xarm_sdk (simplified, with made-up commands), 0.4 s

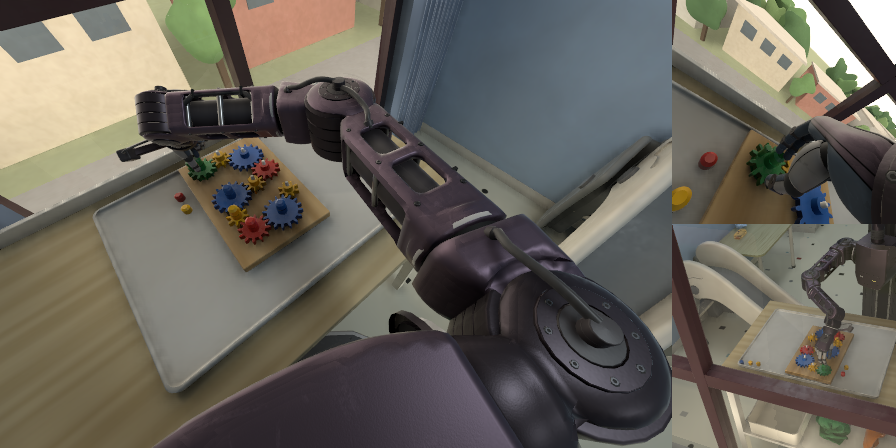R 616 92 85, 6 2 -100, 100 7 6, 27, tips 13 19 105, 19 59 105, 5 59 105, -8 34 55, -18 33 50. Base. Camera 110 -29 491, 47 -21 -86, -41 -91 0
arm.set_servo_cartesian([616.4, 91.8, 84.5, 176.7, -0.7, 93.8])
arm.set_gripper_position(290)
arm.move_thumb(13.2, 18.8, 105.0)
arm.move_index(19.5, 59.0, 105.2)
arm.move_middle(4.8, 58.8, 104.7)
arm.move_ring(-8.4, 33.9, 55.4)
arm.move_little(-18.1, 33.3, 50.0)
base.move(0.0, 0.0, 0.0)

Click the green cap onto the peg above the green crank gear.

arm.set_servo_cartesian([617.9, 91.7, 80.7, 177.7, -0.4, 93.8])
arm.set_gripper_position(310)
arm.move_thumb(13.1, 19.0, 105.0)
arm.move_index(20.4, 60.6, 106.1)
arm.move_middle(5.8, 61.3, 106.7)
arm.move_ring(-8.4, 34.0, 55.1)
arm.move_little(-17.9, 33.3, 50.1)
base.move(0.2, 0.1, 0.0)
